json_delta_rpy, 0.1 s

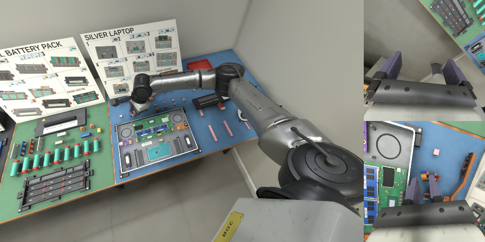R 610 -162 42, 25 37 -90, 97 -15 21, 22. L 511 403 334, 0 0 -100, 0 -100 0, 94. Base. Head -48 62. Camera 203 -48 612, 31 -35 -88, -74 -67 0

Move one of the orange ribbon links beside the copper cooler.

{"right": {"position": {"x": 1.1, "y": 1.2, "z": -4.1}, "rotation": {"roll": 0.0, "pitch": -0.1, "yaw": -0.1}}}
